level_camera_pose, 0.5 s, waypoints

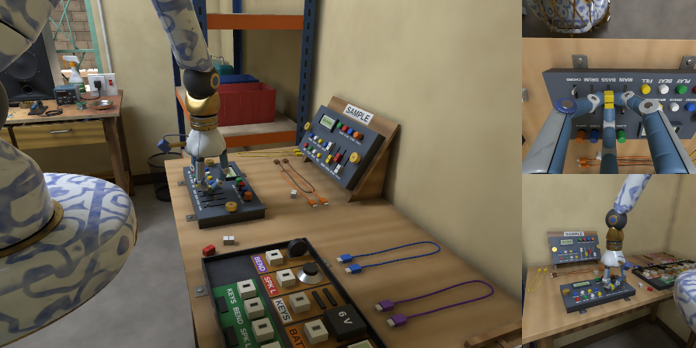R -120 376 710, 0 100 1, 19 -1 98, 10, tips 0 -14 147, 11 7 147, -10 6 146. Base. Camera 426, 1 43 90, 100 -1 0
R470594427500600501519499598010t500500500i500500500m500500500 B500500500

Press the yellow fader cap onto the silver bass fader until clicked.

R470594427500600501519499598000t500508496i491490493m508495495
